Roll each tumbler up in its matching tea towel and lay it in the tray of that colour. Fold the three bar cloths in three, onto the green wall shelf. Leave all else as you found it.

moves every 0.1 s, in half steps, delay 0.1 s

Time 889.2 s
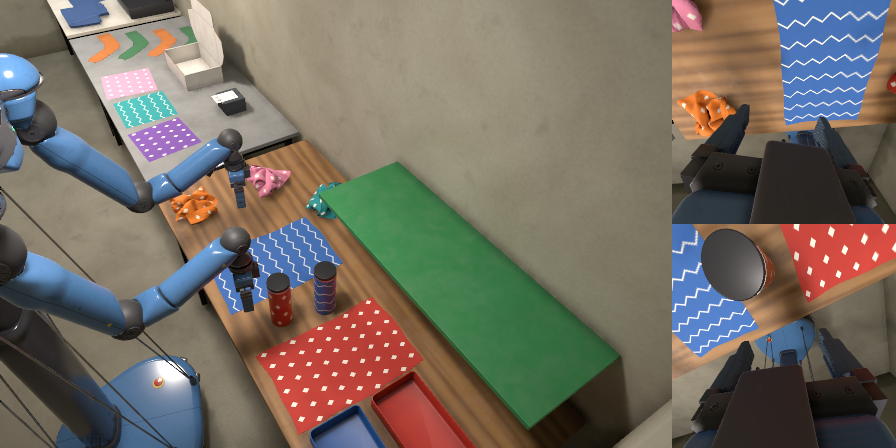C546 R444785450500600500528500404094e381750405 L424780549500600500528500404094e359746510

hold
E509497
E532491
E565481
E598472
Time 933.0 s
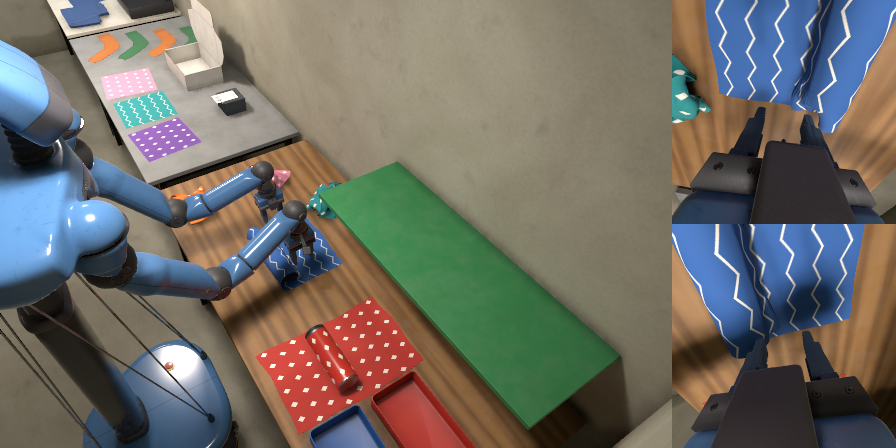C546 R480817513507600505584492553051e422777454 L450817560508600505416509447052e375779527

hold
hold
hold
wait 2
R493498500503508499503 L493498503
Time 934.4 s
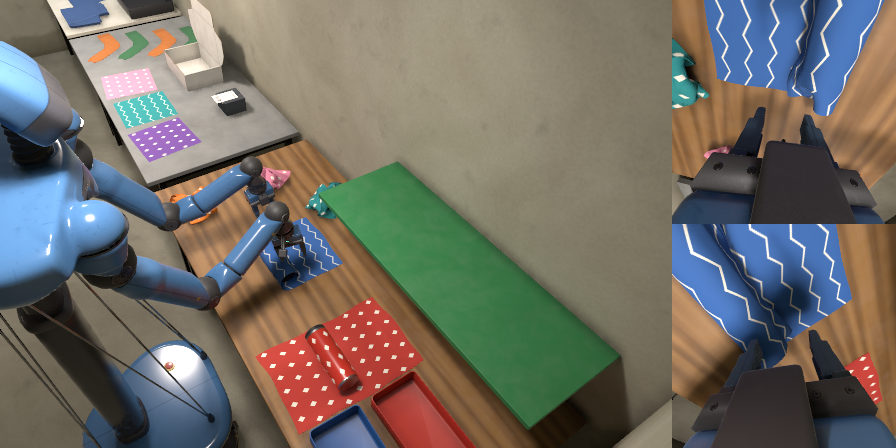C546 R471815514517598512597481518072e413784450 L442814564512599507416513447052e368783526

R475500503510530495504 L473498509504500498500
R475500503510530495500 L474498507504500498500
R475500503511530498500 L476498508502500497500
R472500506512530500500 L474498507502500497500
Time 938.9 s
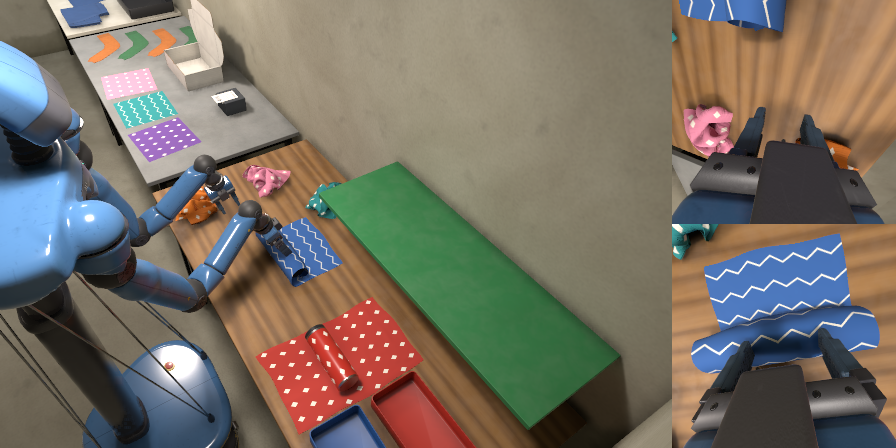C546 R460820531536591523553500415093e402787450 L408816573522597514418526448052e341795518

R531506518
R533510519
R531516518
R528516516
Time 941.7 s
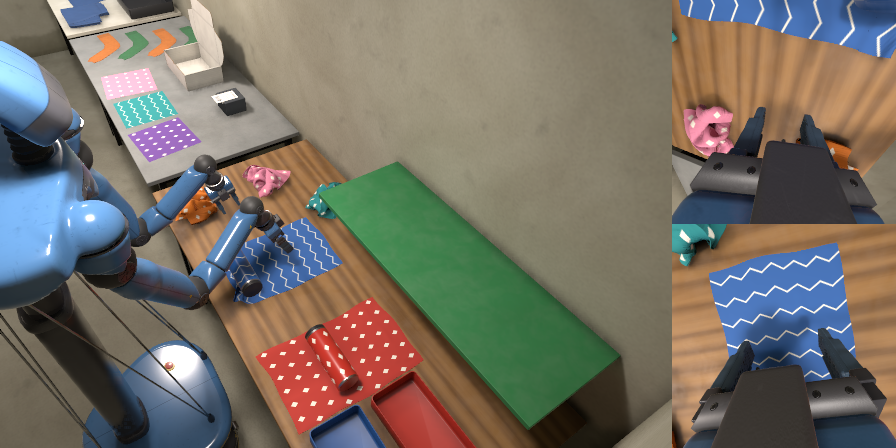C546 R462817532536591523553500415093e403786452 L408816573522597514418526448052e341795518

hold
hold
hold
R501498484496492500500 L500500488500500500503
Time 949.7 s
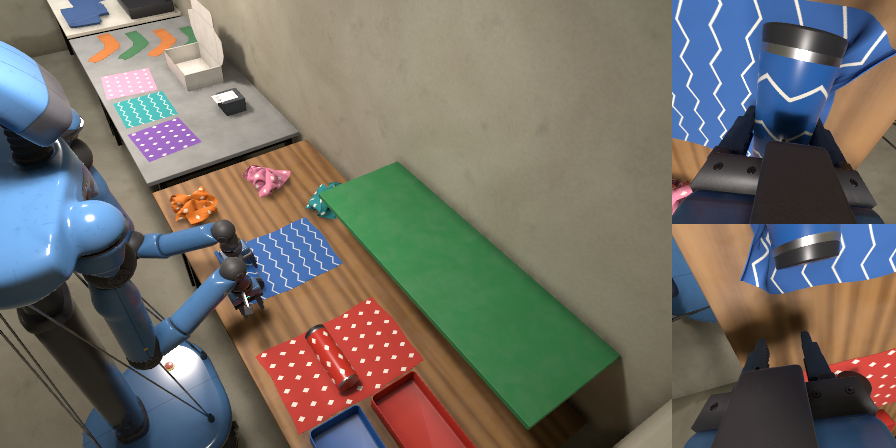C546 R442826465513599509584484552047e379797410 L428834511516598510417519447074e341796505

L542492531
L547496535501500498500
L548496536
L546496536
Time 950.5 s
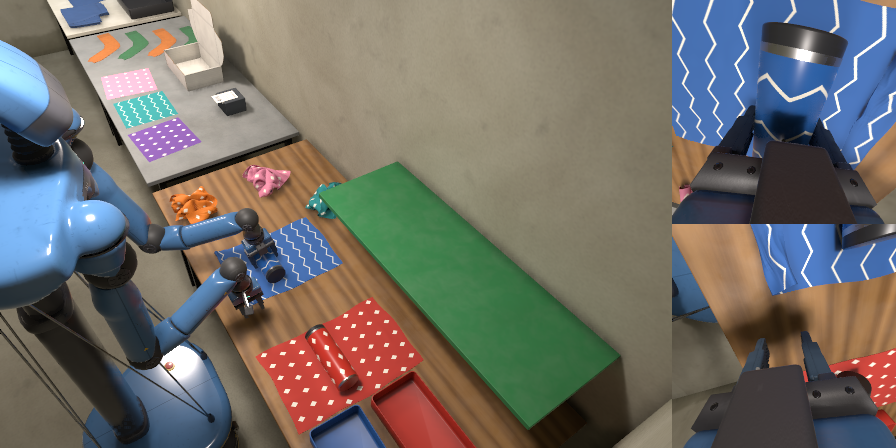C546 R443826465513599509584484552047e379797410 L445834524516598510417519448074e358791508

L507508504
L503504502
hold
L500502500
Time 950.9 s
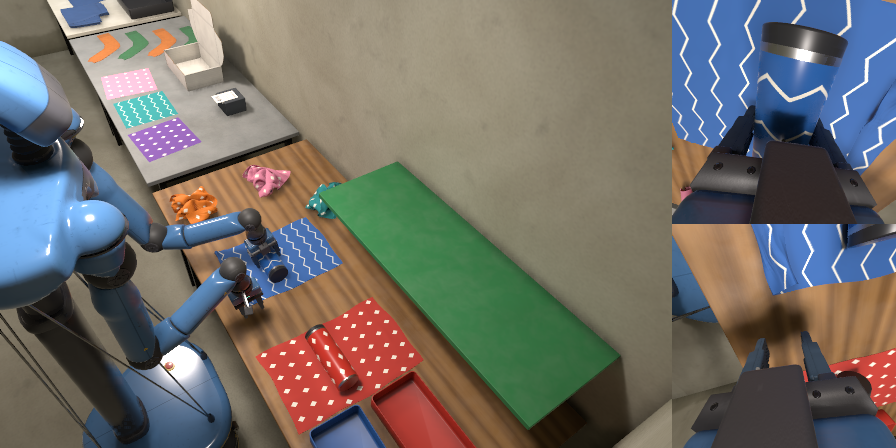C546 R442826464513599509584484552047e379797410 L447835525516598510417519448074e359790509

hold
hold
L500502500500500500520
hold
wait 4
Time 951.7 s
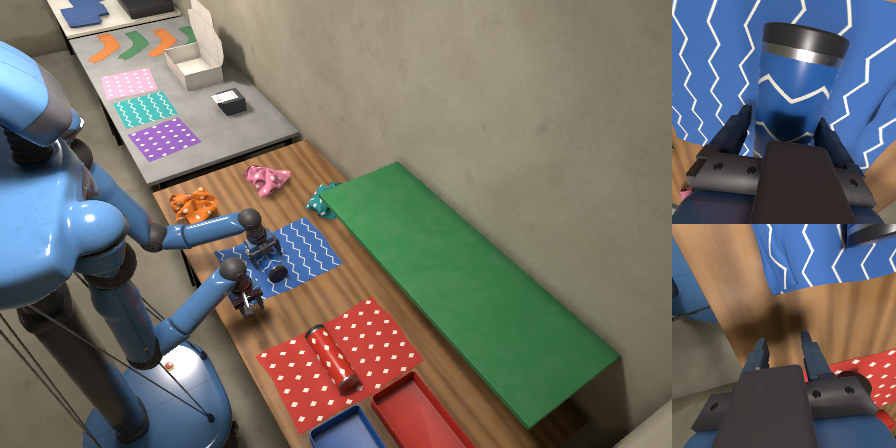C546 R442826465513599509584484552047e379797410 L447835525516598510417519447094e359790509

R500498500
hold
hold
hold
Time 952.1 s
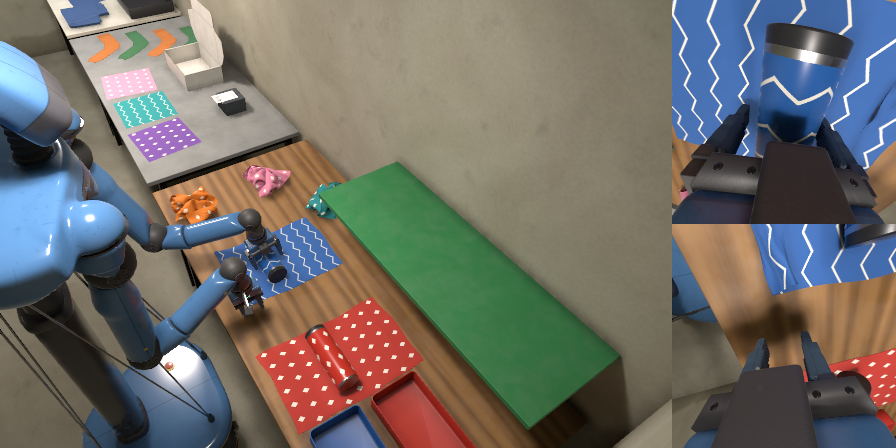C546 R442826465513599509584484552047e379797410 L447835525516598510417519448094e359790509

hold
hold
R497502505 L500488500
R492504512499500502500 L498474499
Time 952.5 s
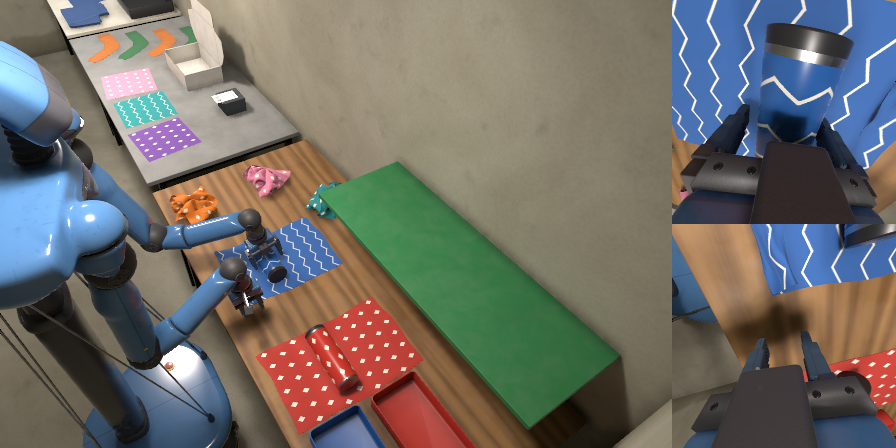C546 R442826465513599509584484552047e379797410 L447835525516598510417519447094e359790509

R490504520498500503500 L498460499
R490506522497500505500 L497454498
R489508524497500505500 L493452496501500498500
R489508524498500503500 L486454496501500498496
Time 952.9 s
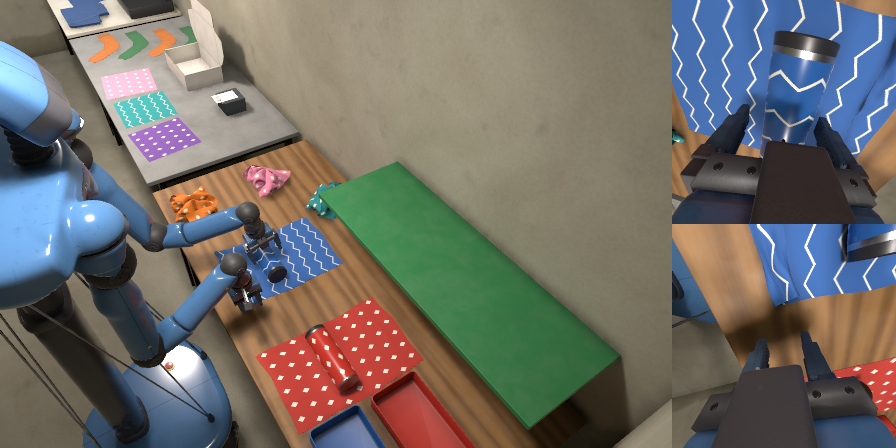C546 R440828469510599506584488553047e381797412 L446826525517598511417520448094e360790509

R489508524498500503500 L466466502501500498500
R489508524497500505500 L444480509502500497496
R489510524497500505500 L429492518
R489510524497500505500 L423498527501500498500
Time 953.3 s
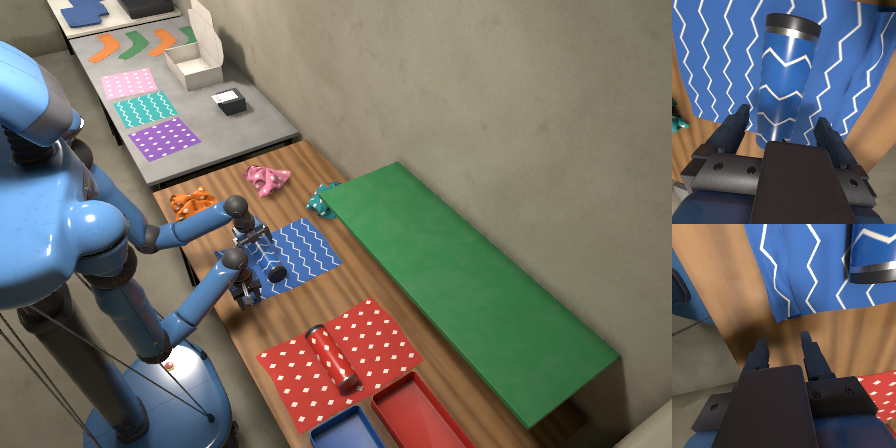C546 R438830474507600504585492553047e383797415 L437820526519597512418522448092e355792509

R489510524497500505500 L422500529500500500496
R492510523497500505500 L423504524500500504500
R495512523498500506500 L425520516494500513496
R493514522497500508500 L431540508487500520500
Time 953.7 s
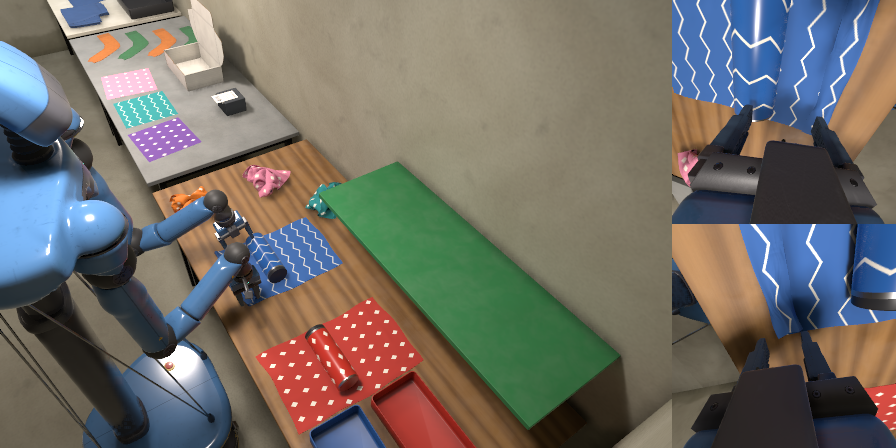C546 R436832480503600502585496553047e386797418 L420820531517598511417521448082e340796508

R495514523496500507500 L440556502485500524496
R495512523497500505500 L448562500488500523500
R496510517498500503500 L461554498491500518496
R498506511498500503500 L475538498492500512500
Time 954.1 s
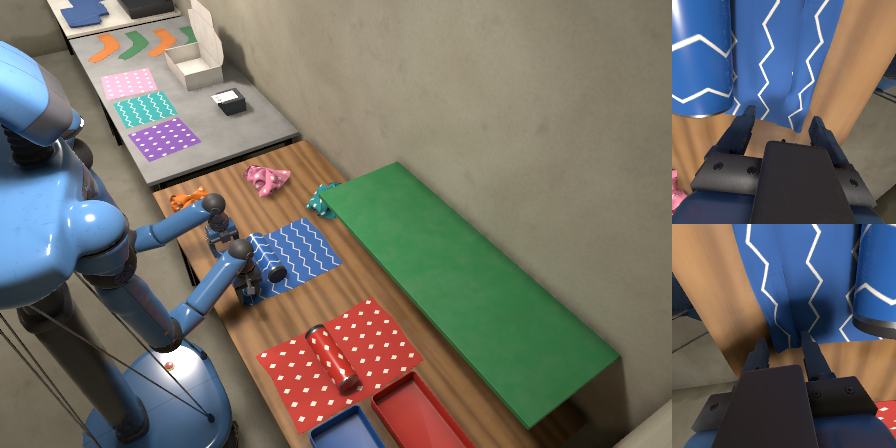C546 R435835484499600499585502553047e389796423 L407832532501600501415501447074e334797508

L488520497496500507496
R499500502
R500500500 L500498500500500500496
hold
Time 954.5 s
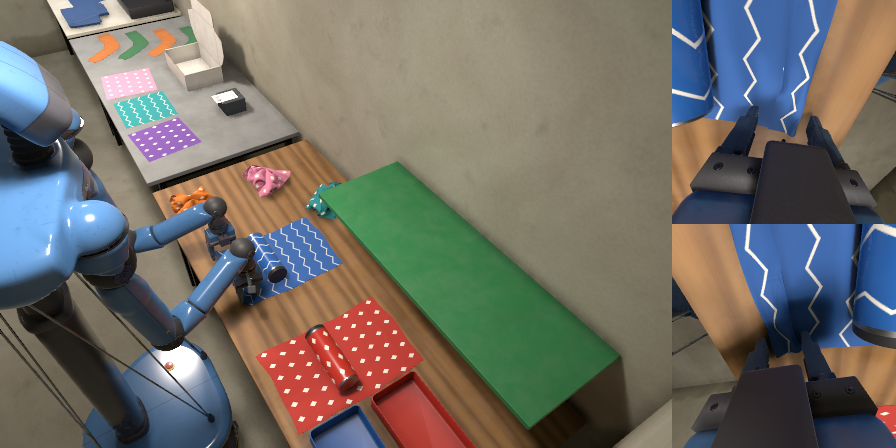C546 R435836485497600498585503553047e390796424 L405836532497600498415496447066e333797508

L500498500500500500496
L500500500
L500500500500500500496
hold
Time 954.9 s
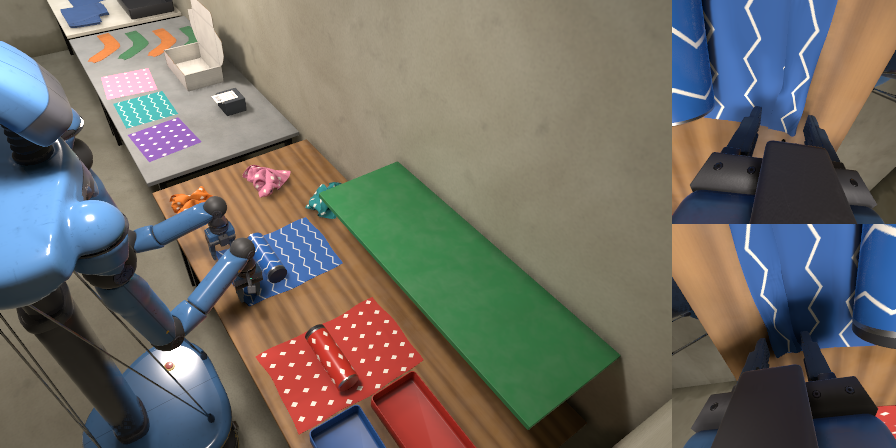C546 R435836485497600498585503553047e390796424 L405836532497600498415496447058e334797508

L500500500500500500496
hold
R500500500 L500500500500500500494
R503502502 L503502502
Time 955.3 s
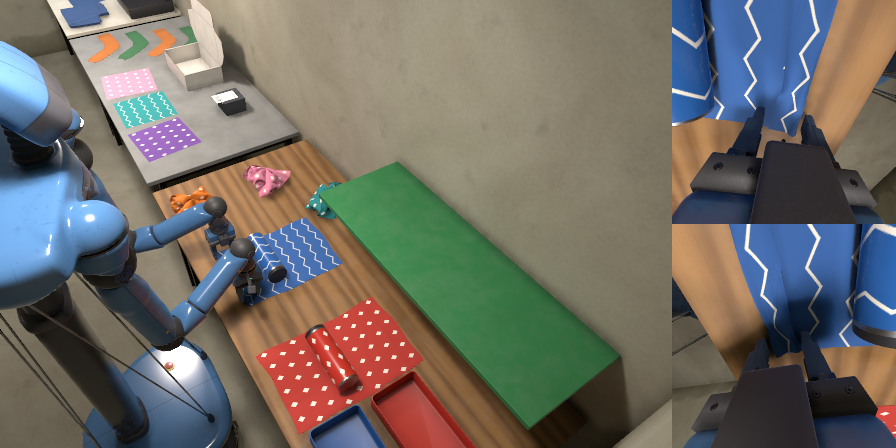C546 R435836485497600498585503553047e390796424 L405836532497600498415496447049e334797508

R507506504 L507506504
R510510506 L508510505
R510512506 L507512504
R505512503 L505512503
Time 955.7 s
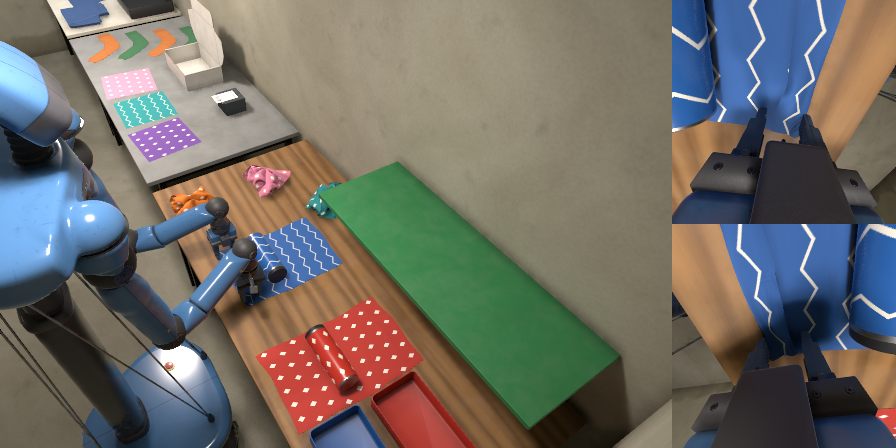C546 R436838487497600498585503553047e391796425 L407838533497600498415496447048e335796508

R502512501 L502510501501500498497
R500508500 L500506500501500498497
R498504499500500500497 L498506499
hold
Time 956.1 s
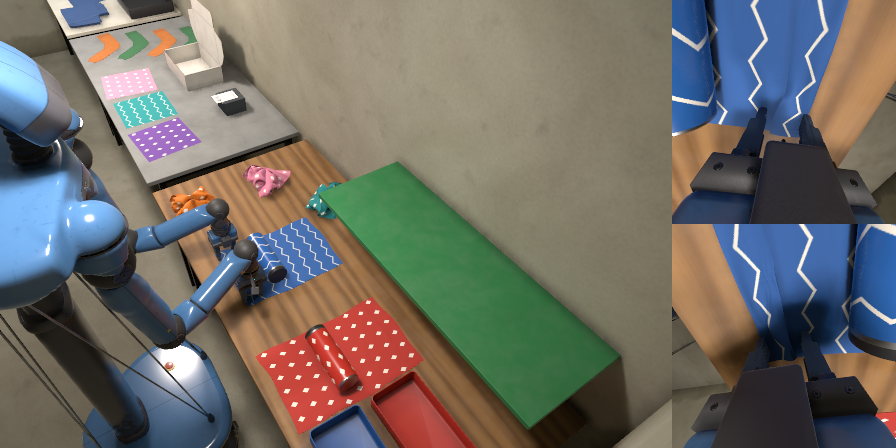C546 R437839487498600498585503553047e391796425 L407839533498600499415498447048e334796508

hold
R500504500499500502508
R498504499499500502490
hold
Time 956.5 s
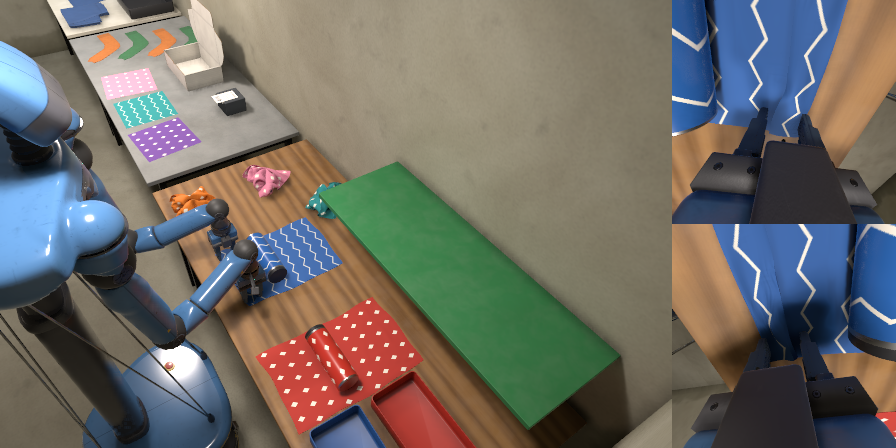C546 R437839487498600498585503553044e391796425 L407839533498600499415498447045e334796508

hold
hold
R501504498499500502510
hold
R498504499
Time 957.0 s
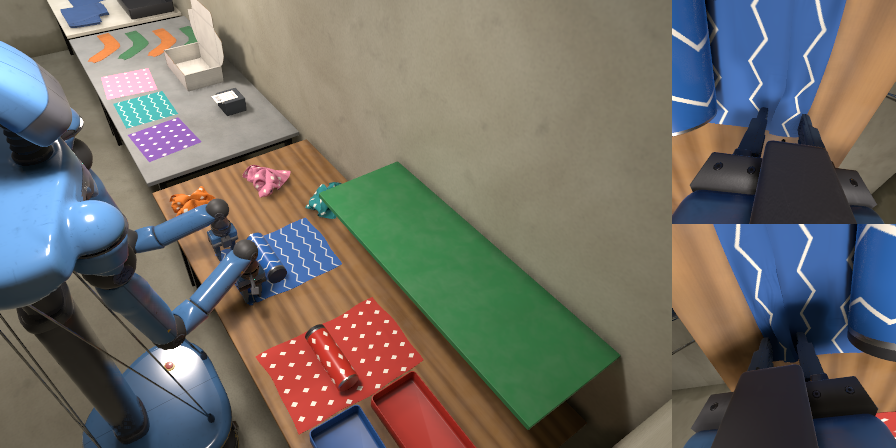C546 R437839487498600498585503553036e391796425 L407839533498600499415498447045e334797508

hold
hold
R503504502499500502490 L502506501499500502490
R505504503499500502490 L505506503499500502490
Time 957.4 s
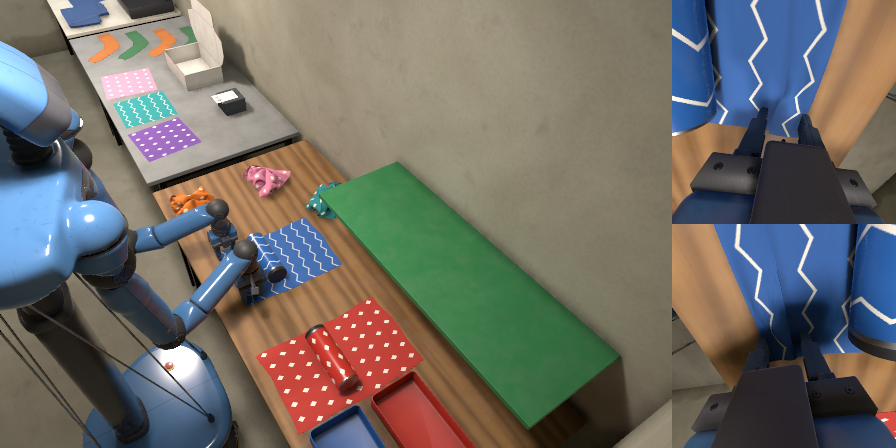C546 R437839487498600498585503553046e391796425 L407839533498600499415498447045e334797508

R508504503500500500490 L507504504499500502490
R509504504 L507504504499500502490
R508504505 L508506505499500502490
R507504504499500502490 L508506505499500502490
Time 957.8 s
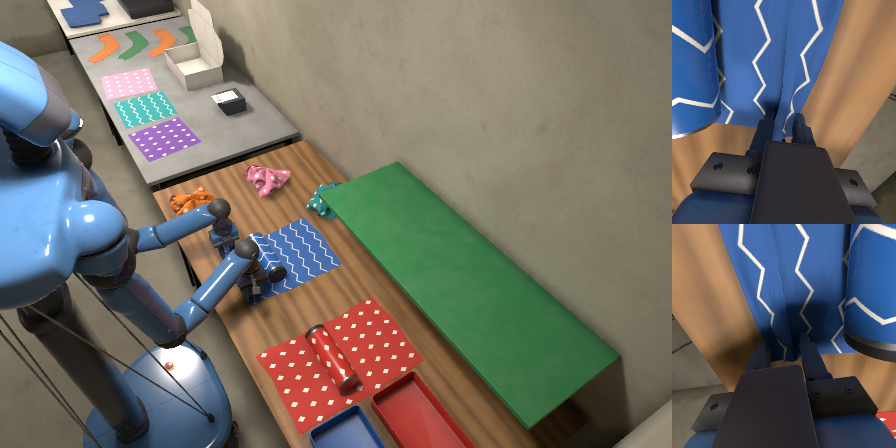C546 R438840488498600499585502553037e392796426 L408839534497600499415497447027e336796508

R508504505499500502490 L507506504
R508504505499500502490 L507506504498500499491
R510504506500500500490 L510506506498500499491
R510504506500500500492 L511506509500500500495
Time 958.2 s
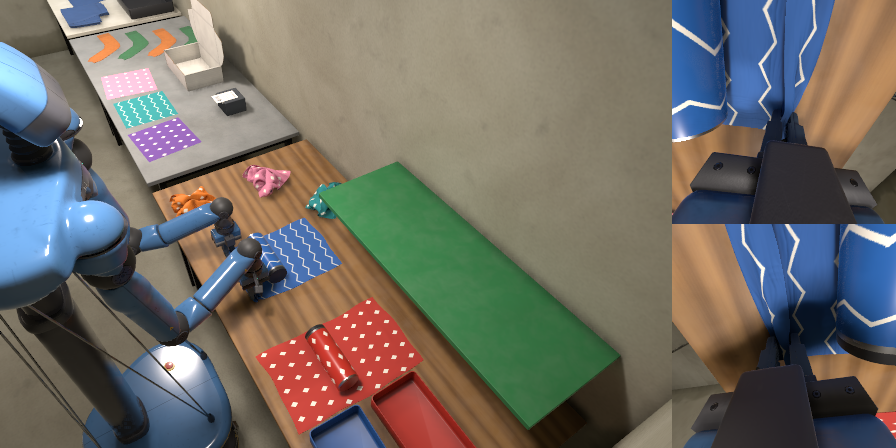C546 R440840489498600498585503553017e393795428 L410839534497600498415497447010e338796509

R507504504500500500492
L503510502
R502504501500500500495
hold
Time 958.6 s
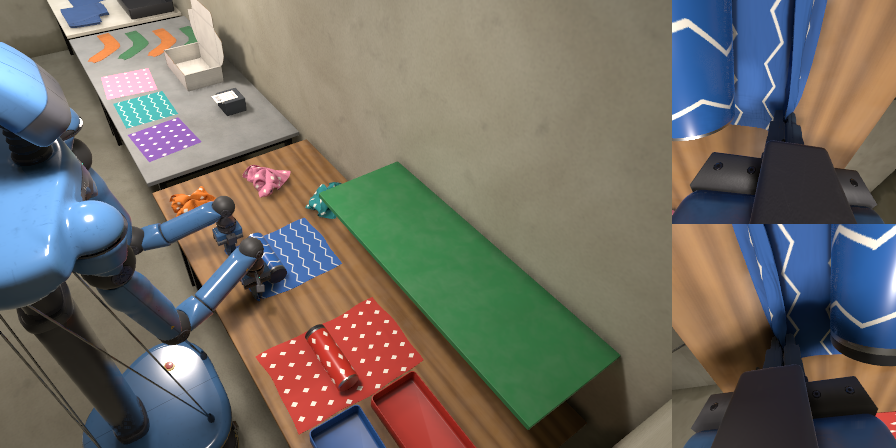C546 R441839489498600498585503553007e394795429 L411839535497600498415496447005e339796510

hold
hold
R503496502501498498500 L503502502502500497500
R506486502503500495500 L506492506504500493500
R509474504506500490500 L509482508506500490490
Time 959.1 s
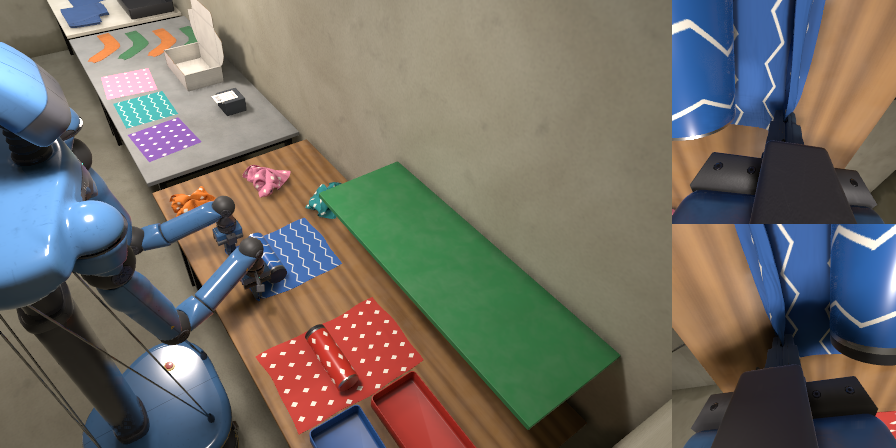C546 R441839489498600499585502553004e394795428 L411838536498600499415497447005e339796510

R511466505508500488500 L512472510508500488500
R513464506508500488500 L514464511508500488500
R515464507508500488500 L516462512508500488500
R519464512506500490500 L520464513506500490500
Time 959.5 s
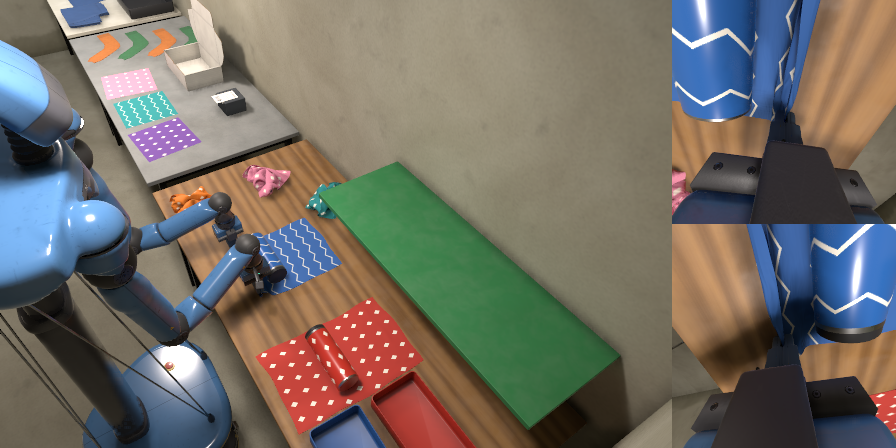C546 R444832490506600504585493553004e393795427 L414833538506600504415507447003e338796509

R522468514505500492500 L522468514506500490500
R525472513505500492500 L522472514505500492500
R523474512504500493500 L522474514504500493500
R522476514504500493500 L522476514504500493500
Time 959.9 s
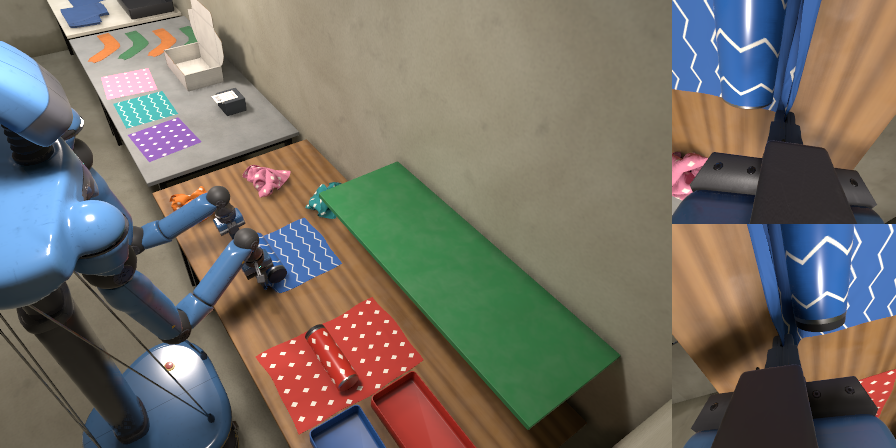C546 R448825493513599509584484552004e394795429 L418826541513599508416516447003e340796510

R520480513502500494500 L519478515503500495500
R517484511500500496500 L516484512502500497500
R513490509502500497500 L512490508502500497500
R508496503 L507496504
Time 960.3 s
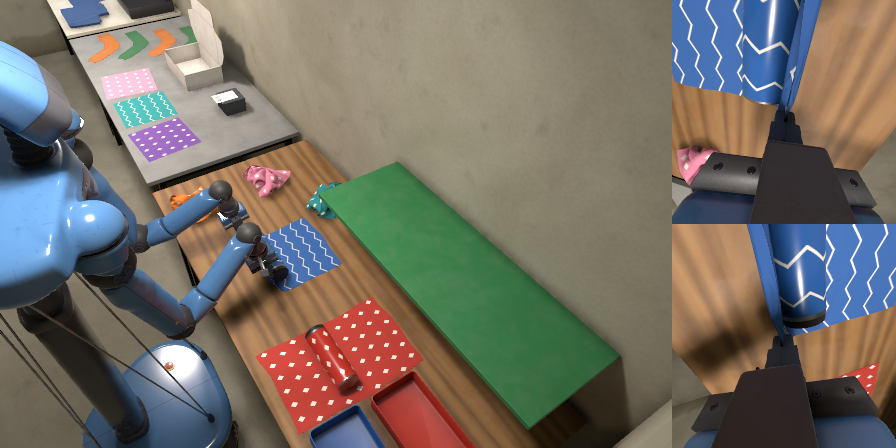C546 R452821496517598510583480552004e397794432 L423821544517598510417520448003e344795512

hold
hold
hold
hold
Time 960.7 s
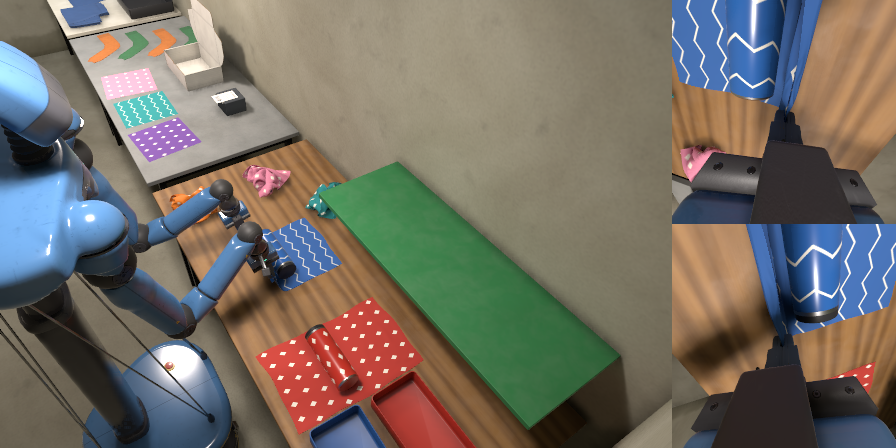C546 R453820497517598511583479552004e397794432 L424820544518598511417521448003e345795512

hold
hold
hold
hold
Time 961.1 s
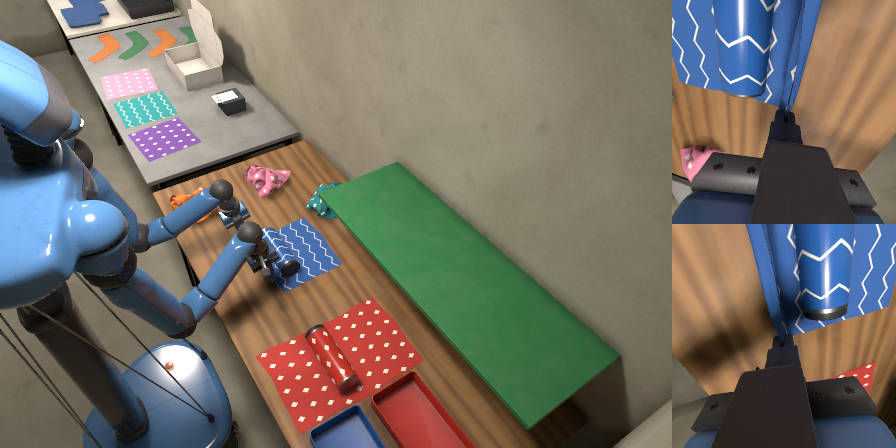C546 R453820497517598511583479552004e397794432 L424820544518598511417521448003e345795512

hold
hold
hold
hold
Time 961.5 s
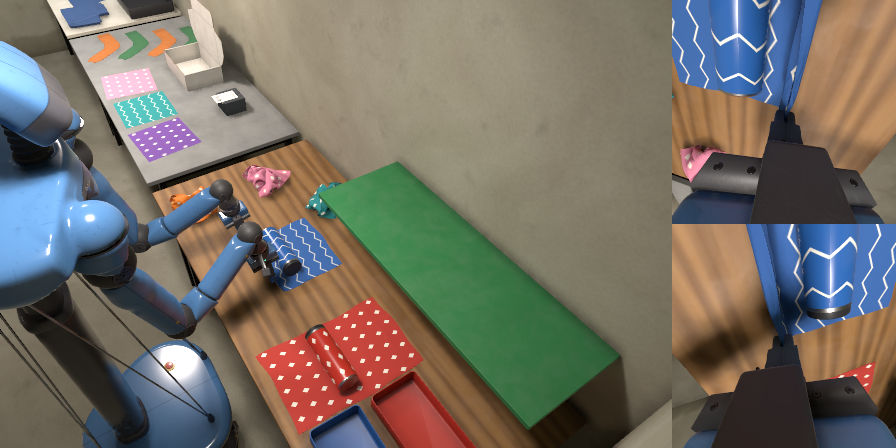C546 R453820497517598511583479552004e397794432 L424820544518598511417521448003e345795512

hold
R510494506 L510494506
R522490514 L522490514
R535488520 L532488521
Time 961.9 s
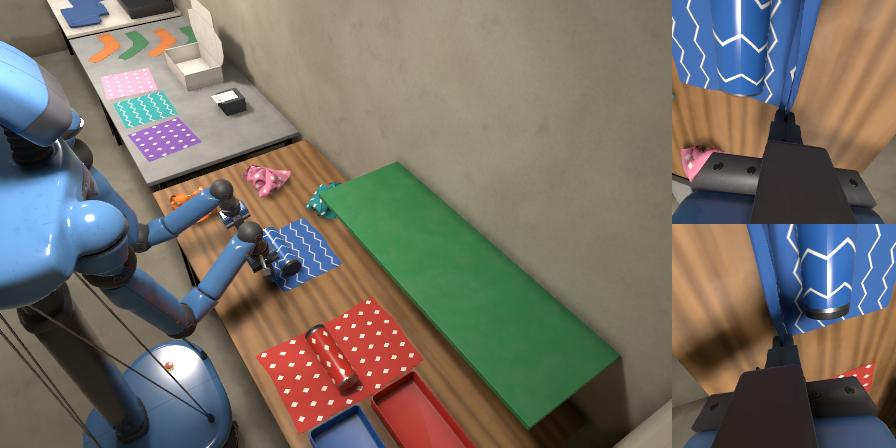C546 R454820497518598511583479552004e398794433 L425820544518598511417521448003e345794512

R541490524 L540490526
R542492527 L542492527
R539494525499500502500 L539496528501500503500
R536496521498500503500 L535498523498500503500
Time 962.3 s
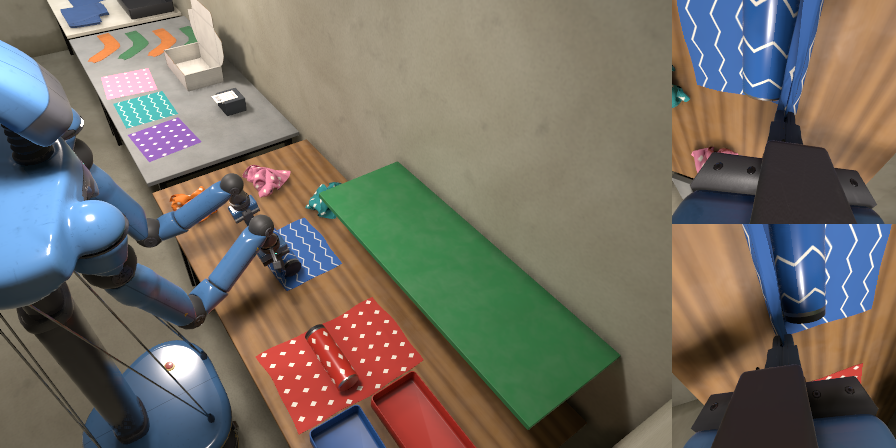C546 R463818502517598511583480552004e404791439 L433818550517598511417520448003e354791516

R533498519498500503500 L532498521498500503500
R530500519498500503500 L530500519498500503500
R530500519498500503500 L529500518498500503500
R525500513498500503500 L524500515498500503500
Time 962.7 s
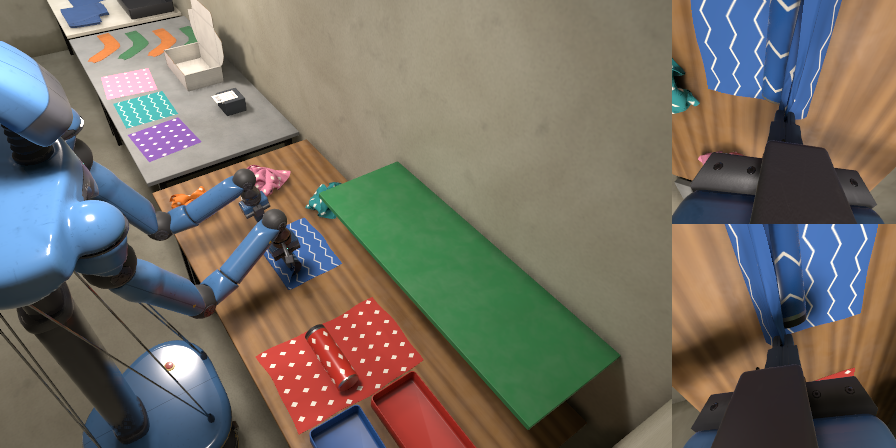C546 R470818507514599509583483552004e411786446 L440818554514599509416517448003e363787520

R518502509 L517500511
R513502509499500502500 L512500510499500502500
R512500508498500503500 L512500510498500503500
R512500508 L513502509
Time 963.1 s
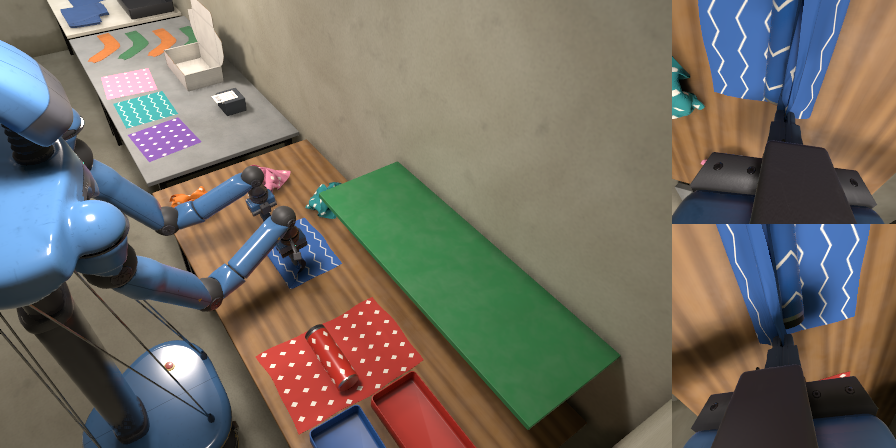C546 R475818510512599508584486553004e415783449 L445818557512599507416514447003e368784523

R513504506497500501500 L512504508501500503500
R513502506497500501500 L510502506501500503500
R508500505499500502500 L508500505499500502500
R507500504499500502500 L507500507499500502500
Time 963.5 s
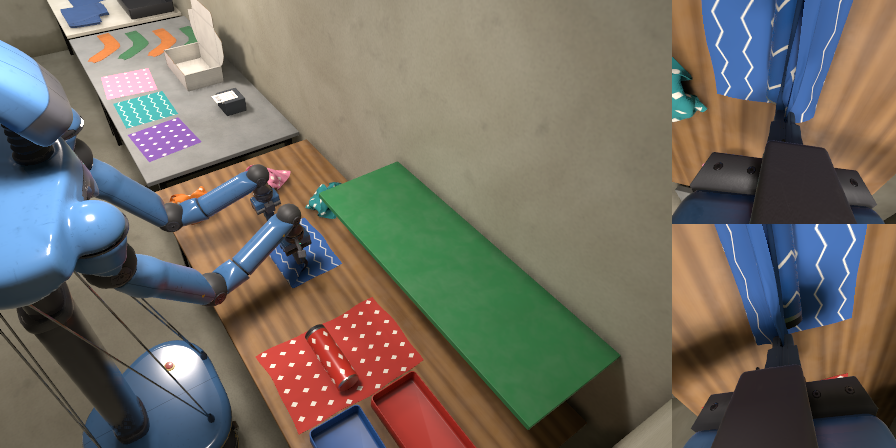C546 R477819511510599506584488553004e418780452 L448819559510599506416512447003e371782525

R508500505499500502500 L507500507499500502500
R508502505499500502500 L507502504499500502500
R509502504499500502500 L507502504499500502500
R508500503 L507502504
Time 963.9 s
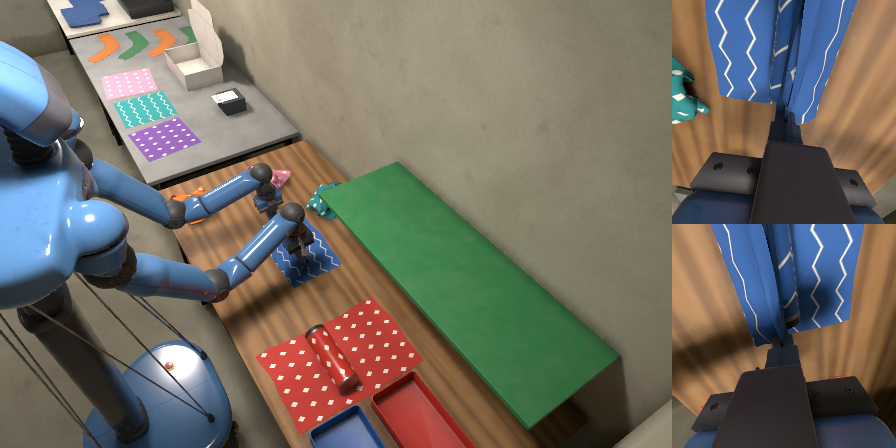C546 R479819513508600506584490553004e420779453 L449819560509599505416510447003e373780526

R503500502499502502500 L505502503499500502500
hold
hold
R501500498
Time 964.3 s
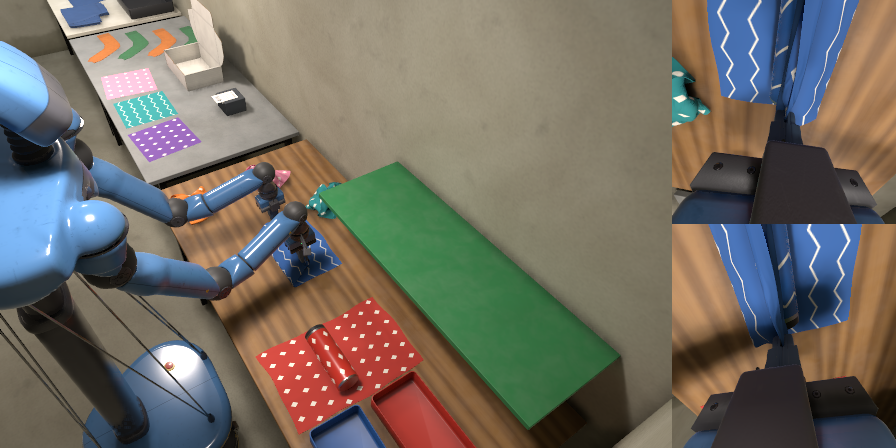C546 R480819513507600505585491553004e422777454 L451819561508600504416509447003e375779527

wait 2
R500500500
R502500501
R505500503 L504500505
R513500506 L511500509
R520500510 L519502512
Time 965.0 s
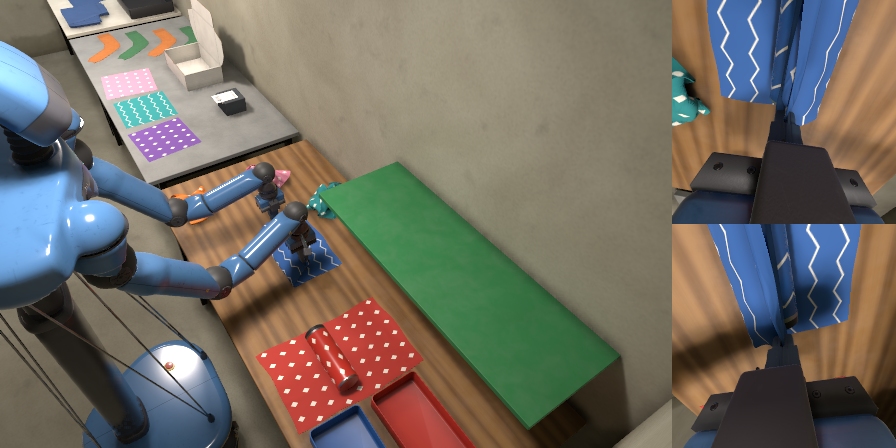C546 R480819514507600505585491553004e422777455 L451819561508600504416509447003e375778527

R522500514 L524502515
R524502515 L524502515
R525502513 L522502514
R520504510 L517502514
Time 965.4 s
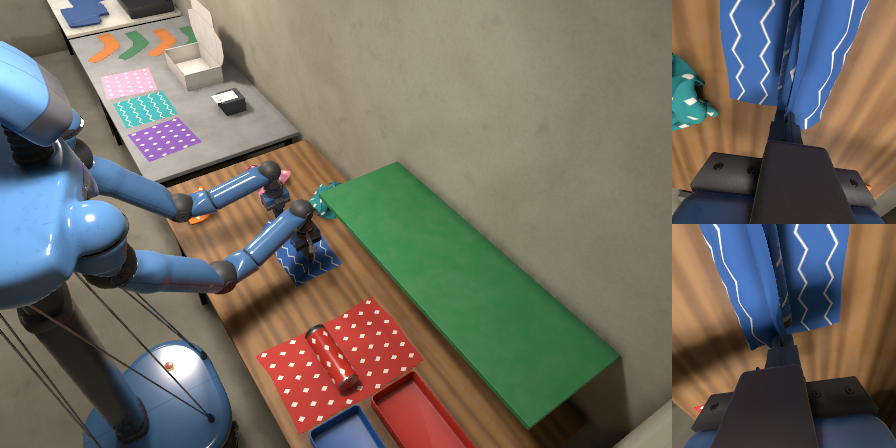C546 R485819516507600505585492553004e426773457 L456820564507600504416508447003e379775529

R513504509 L512504510502500501500
R510506506500500500500 L510506506
R509508504499500502500 L510510506499500502500
R508512505 L508512505
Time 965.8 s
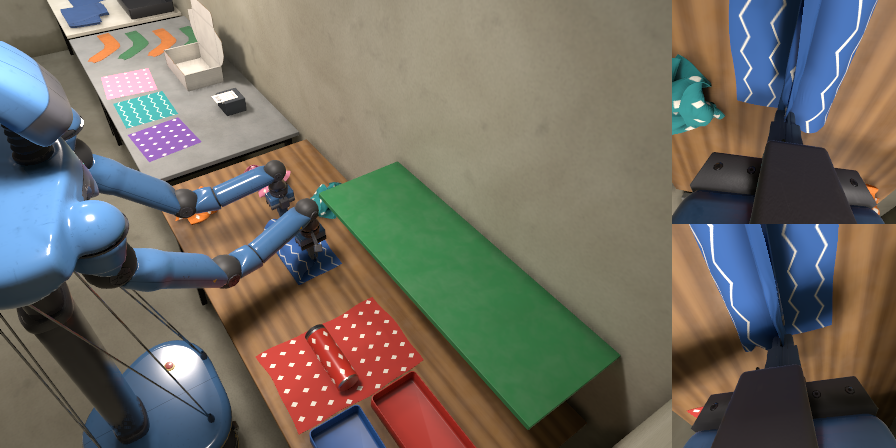C546 R489821519507600505585492552004e428770460 L459821566507600505415508447003e382771531

R508512505 L506510506
R505512503497500501500 L504512505499500502500
R502510501 L503510502
R502510501499500502500 L502510501
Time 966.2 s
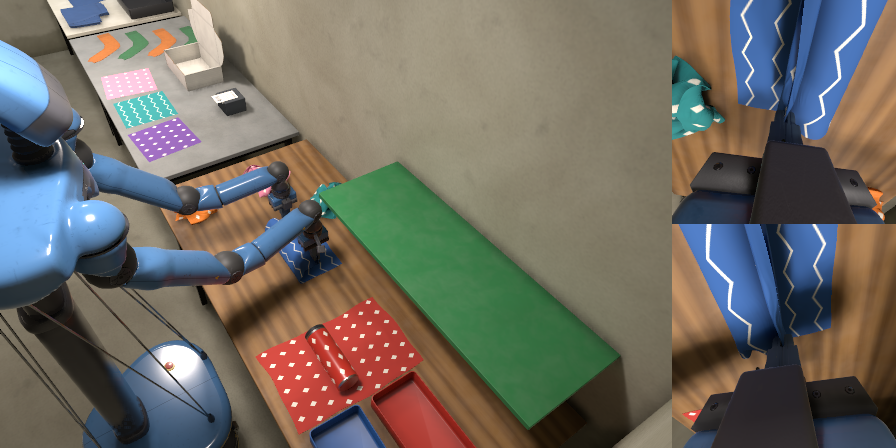C546 R490824520506600504585493553004e430767461 L461824567506600503415506447003e385769532

R502510501 L502510501
R503508499 L500508500499500502500
R501506498 L499506502
hold
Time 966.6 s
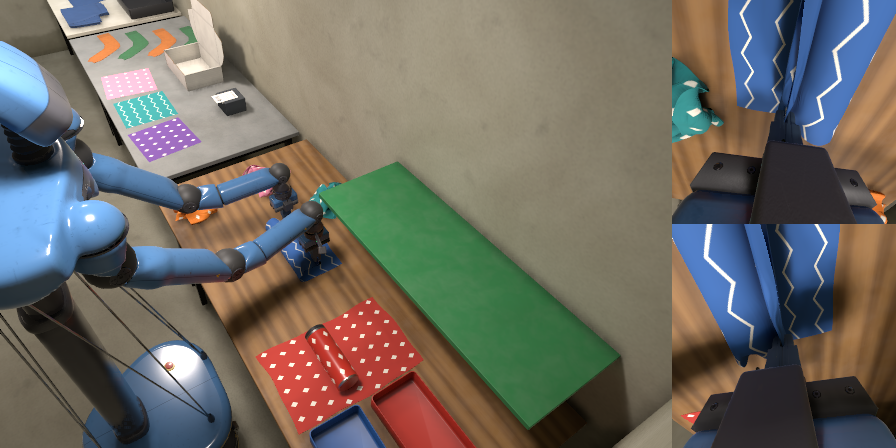C546 R491826520505600503585494553004e431766462 L461826567505600503415506447003e385768532

R498500499
R498500499
hold
R500500500499500502520 L500500500502500501521
R503500502 L503500502
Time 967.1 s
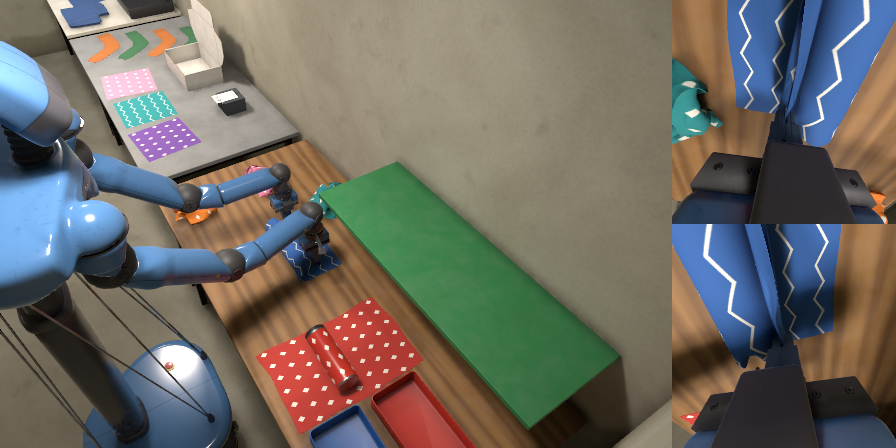C546 R491826520505600503585494553004e431766462 L461826567505600502415505447003e386767533

R509500504500500500532 L507500504500500500533
R513498506502500497500 L509498508502500497500
R512494508504500493500 L512496508504500493500
R507486507508500488500 L510488506506500490500
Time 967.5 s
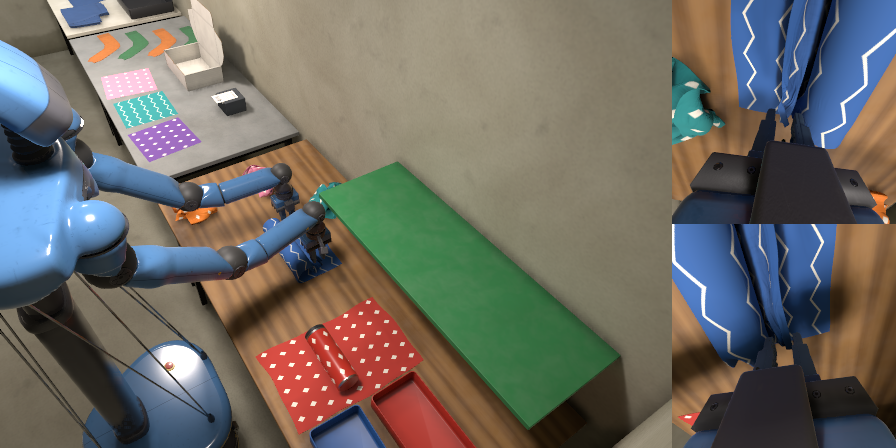C546 R492826521505600504585494553033e432764463 L462826568505600503415506447032e387766533

R504476505508500484500 L505476503510500485500
R498466499509500482500 L499464497512500481500
R495460497511500483500 L496460495511500483500
R495474497508500488500 L497474498506500490500
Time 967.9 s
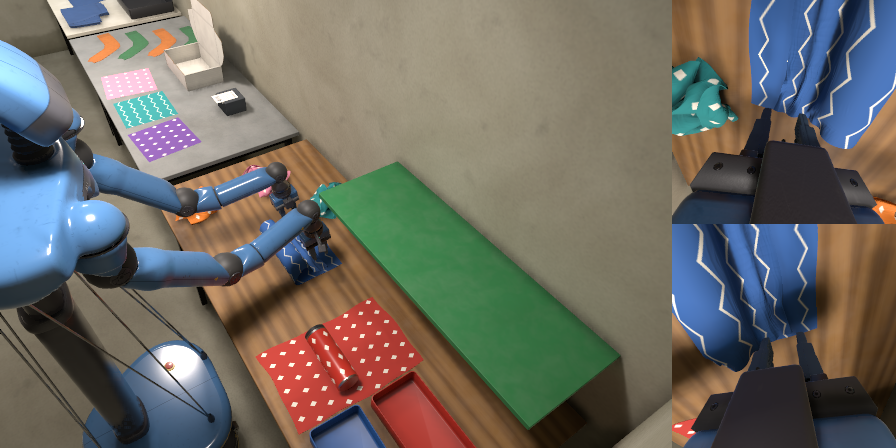C546 R494821522516598510583482552036e428770460 L464822569516598510417519448036e382772530

R498492499 L498492499
hold
hold
hold
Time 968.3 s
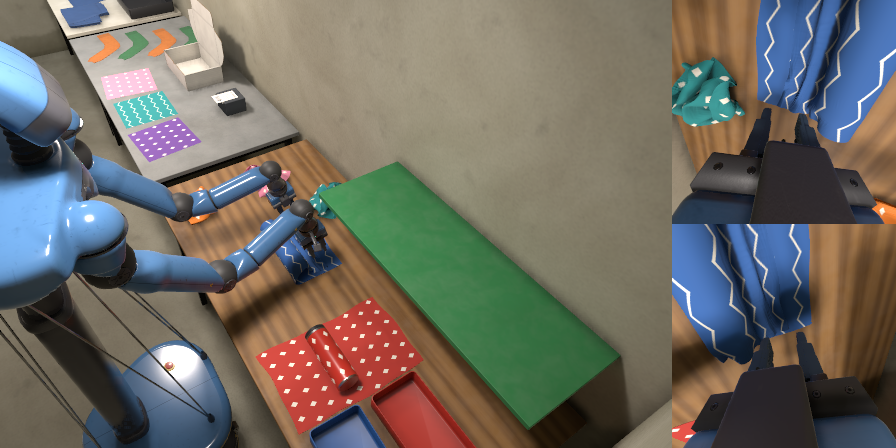C546 R493818521521597513582475551036e425773457 L463818569520597513418524448036e379774529

hold
R498496499 L498496499
hold
hold
